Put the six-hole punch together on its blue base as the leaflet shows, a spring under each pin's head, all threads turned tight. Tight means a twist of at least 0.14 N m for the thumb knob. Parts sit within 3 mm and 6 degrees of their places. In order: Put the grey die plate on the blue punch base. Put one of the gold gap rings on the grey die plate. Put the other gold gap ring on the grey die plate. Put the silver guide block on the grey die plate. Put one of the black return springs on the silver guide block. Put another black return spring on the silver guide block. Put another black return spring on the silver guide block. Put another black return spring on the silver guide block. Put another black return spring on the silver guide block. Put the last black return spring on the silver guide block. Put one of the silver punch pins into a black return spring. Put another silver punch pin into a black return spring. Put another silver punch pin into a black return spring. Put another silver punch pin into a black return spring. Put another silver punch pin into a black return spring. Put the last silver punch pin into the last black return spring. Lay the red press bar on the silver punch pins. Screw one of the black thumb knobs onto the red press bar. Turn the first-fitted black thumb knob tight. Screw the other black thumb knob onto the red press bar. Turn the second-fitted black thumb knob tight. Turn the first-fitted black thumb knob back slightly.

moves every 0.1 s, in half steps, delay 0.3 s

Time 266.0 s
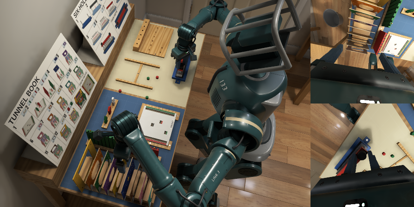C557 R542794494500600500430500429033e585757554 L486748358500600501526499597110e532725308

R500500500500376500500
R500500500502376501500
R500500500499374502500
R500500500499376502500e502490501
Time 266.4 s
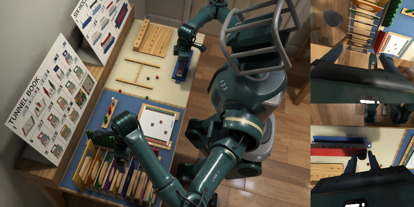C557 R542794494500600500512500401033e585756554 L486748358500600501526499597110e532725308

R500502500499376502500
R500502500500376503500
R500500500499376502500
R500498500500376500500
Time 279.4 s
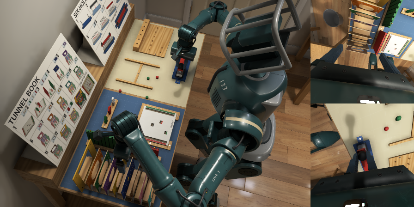C557 R542795494499600500406499533024e585759553 L486748358500600501526499597110e532725308

R500500500500500500510
R500500500500500500508
hold
hold
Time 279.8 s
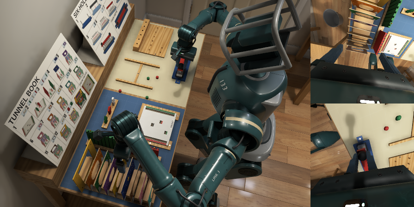C557 R542795494500600500406499534024e585759553 L486748358500600501526499597110e532725308

R500500500498492499500
R500500500500450500500
R500500500500404500500
R500500500500382500500
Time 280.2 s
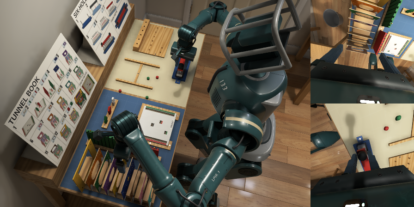C557 R542795494499600500406499534032e585759553 L486748358500600501526499597110e532725308

R500500500499376502500e502484507
R500500500500376503500
R500500500500376503500
R500500500499376502500
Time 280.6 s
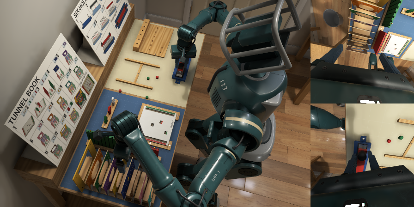C557 R542795494500600500405500467032e584758554 L486748358500600501526499597110e532725308

R500500500500376500500
R500500500500374500500
R500500500499376502500
R500500500499376502500
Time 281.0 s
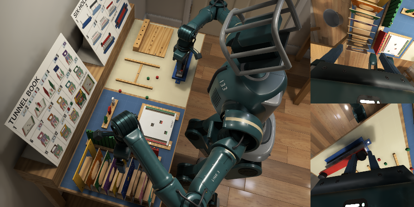C557 R542795494500600500456500410032e585756554 L486748358500600501526499597110e532725308

R500500500500376503500
R500500500500376503500
R500500500499376502500e504486505
R500500500500376500500
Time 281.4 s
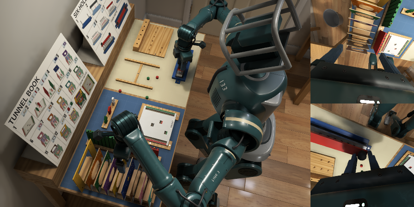C557 R542795494500600500543500410032e585756554 L486748358500600501526499597110e531725308

R499500502500376500500
R500500500500376500500
R500500500499376502500
R500500500499374502500
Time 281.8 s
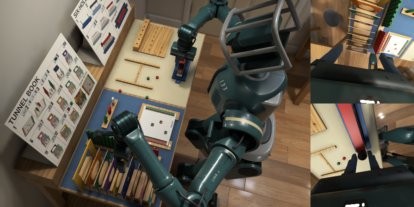C557 R542795494500600500599500489032e584754555 L486748358500600501526499597110e532725308

R500500500500376503500
R500500500500376503500
R500500500500376500500
R500500500500376500500
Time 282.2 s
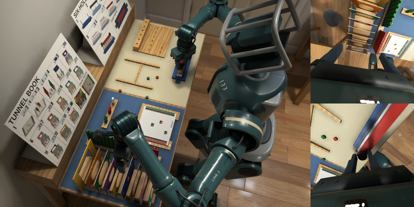C557 R542795494500600500578500563032e585753555 L486748358500600501526499597110e532725308

R500500500499374502500e498490499
R500500500500376503500
R500498500500384503500
R500500500500426500500
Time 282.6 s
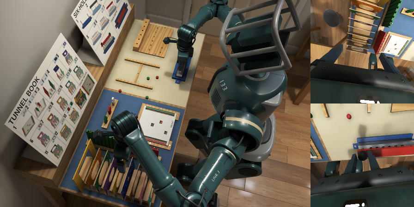C557 R542795494500600500499500600032e584753555 L486748358500600501526499597110e532725308

R500500500500472500500
hold
hold
R500500500500500500467
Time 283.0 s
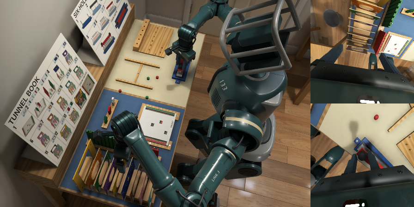C557 R542795494500600500430500572032e585751555 L486748358500600501526499597110e532725308

hold
hold
hold
R500500500500526500500
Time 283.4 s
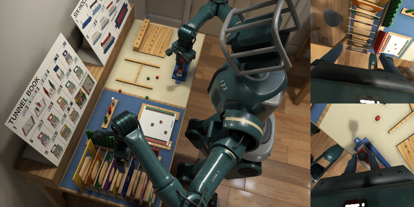C557 R542795494500600500429500570028e585751555 L486748358500600501526499597110e532725308

R500500500501570498500
R500500500500602497500
R500500500500614497500
R501500498498616499500
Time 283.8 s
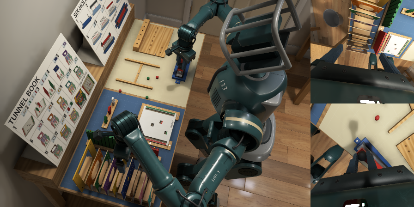C557 R542795494499600500434500575025e585752555 L486748358500600501526499597110e532725308

R501500498498616499500
R501500498498614499500
R501500498498614499500e502496501
R501500498498616499500
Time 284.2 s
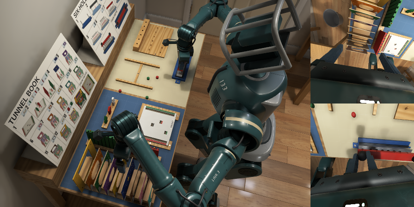C557 R542795494500600500505500600025e584753555 L486748358500600501526499597110e532725308

R500500497498616499500
R500500497498616499500
R500500497498616499500
R500500497498616499500
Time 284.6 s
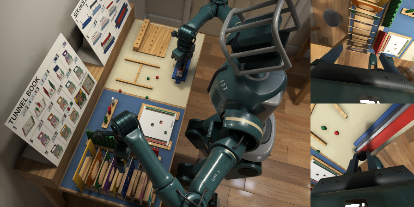C557 R542795495499600501577500564025e585753555 L486748358500600501526499597110e532725308

R500500497498616499500
R498500496498614499500
R498500496498614499500
R498500496498616499500
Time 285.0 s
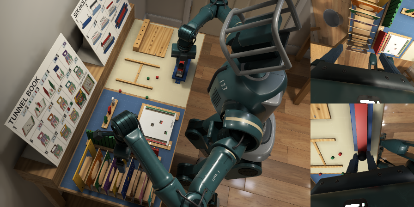C557 R542795495499600501599501485025e585754555 L486748358500600501526499597110e532725308

R498500496498616499500
R497500498497616498500
R497500498498616499500
R497500498498616499500
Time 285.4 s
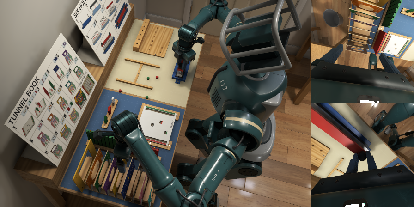C557 R542795494499600501555501417025e585755554 L486747358500600501526499597110e532725308

R497500498500616500500
R496500499500616500500e500502500
R497500500500614500500
R497502500500616500500
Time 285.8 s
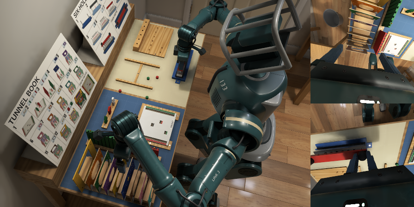C557 R542795494500600500475501403025e584757554 L486748358500600501526499597110e532725308

R497502500500616500500
R497502500500616500500
R499502502498616499500
R499502502498590499500
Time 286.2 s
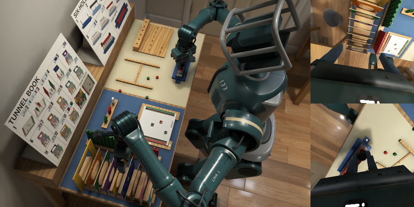C557 R542795494500600500412500453025e585758554 L486748358500600501526499597110e532725308

R499502502501546498500
hold
hold
hold
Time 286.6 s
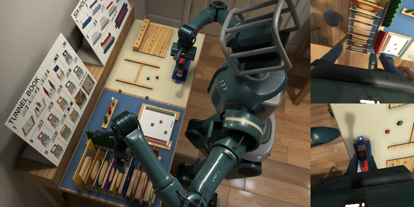C557 R542795494499600500404499528025e585759553 L486748358500600501526499597110e532725308

R500500500500500500510
R500500500498500499508
hold
hold
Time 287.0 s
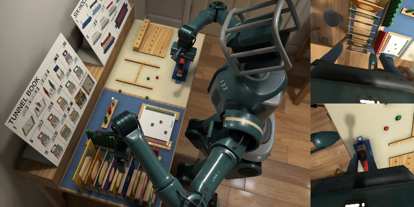C557 R542795494499600500406499534025e585759553 L486748358500600501526499597110e532725308

R500500500500474500500
R500500500502430501500
R500500500502398501500
R500500500500386500500e499486504
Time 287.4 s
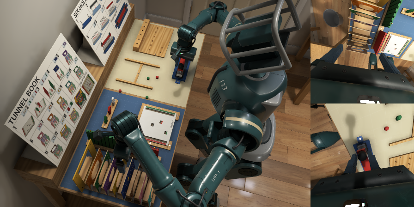C557 R542795494500600500406500534033e585759553 L486748358500600501526499597110e532725308

R500500500499382502500
R500500500499382502500
R500500500500384503500
R500500500500384503500
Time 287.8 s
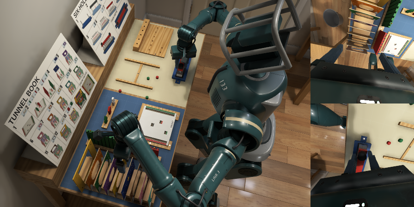C557 R542795494500600500404500472033e584758553 L486748358500600501526499597110e532725308

R500500500500384500500
R500500500500384500500
R500500500499384502500
R500500500499382502500
